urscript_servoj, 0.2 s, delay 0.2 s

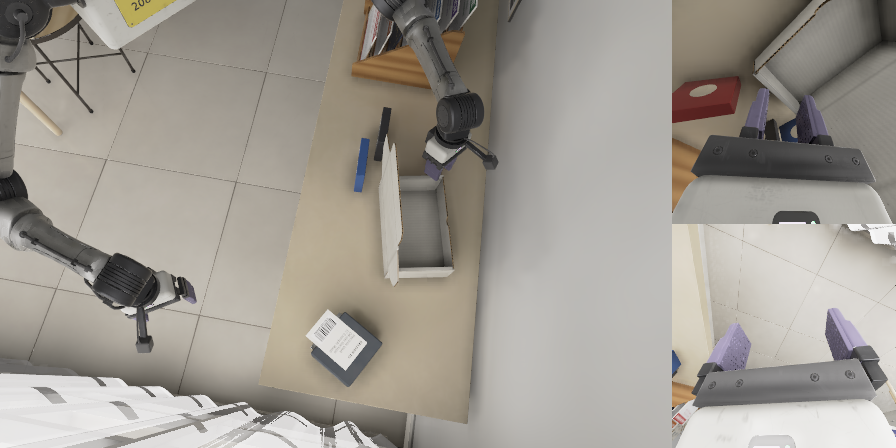R joints 3 44 -13 107 43 -89 -136, 420 -379 931, 13 5 -99, -37 -92 -10, 94. L joints 37 33 -41 79 51 -80 26, 581 273 932, 14 -16 -98, 0 -99 17, 36. Torso joints 503. Camera 759 -246 1891, -23 24 -94, 67 74 3
servoj([0.0553, 0.7597, -0.2291, 1.8740, 0.7589, -1.5481, -2.3816]) # right
rq_move(0) # right
servoj([0.6394, 0.5779, -0.7166, 1.3708, 0.8971, -1.3976, 0.4474]) # left
rq_move(157) # left
set_torso([0.503])

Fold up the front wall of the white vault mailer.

servoj([0.0550, 0.7598, -0.2287, 1.8740, 0.7599, -1.5479, -2.3819]) # right
servoj([0.7457, 0.5071, -0.7995, 1.1676, 0.9070, -1.3376, 0.0773]) # left
